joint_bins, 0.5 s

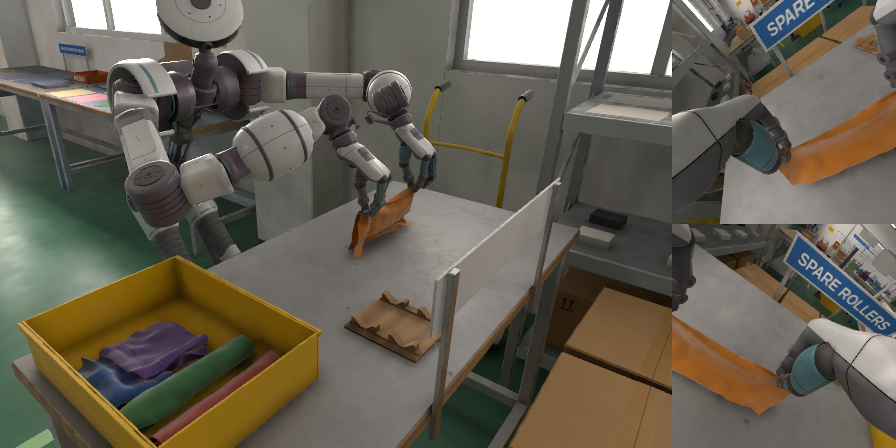R joints 103 29 -65 105 46 -95 62, 783 -16 981, -4 -1 -100, 100 1 -4, 0, tips 20 48 153, 27 65 155, 6 62 154. L joints 117 53 -83 109 60 -75 59, 779 210 981, -4 0 -100, -100 -1 4, 0, tips 22 -52 151, 29 -69 154, 6 -65 152. Torso joints 388. Base. Camera 1429 -954 1465, -57 71 -42, 78 63 1

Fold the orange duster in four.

130 128 125 126 129 131 128 0 128 128 128 128 128 128 128 128 128 127 127 128 126 128 129 127 0 128 128 128 128 128 128 128 128 128 128 128 128 128
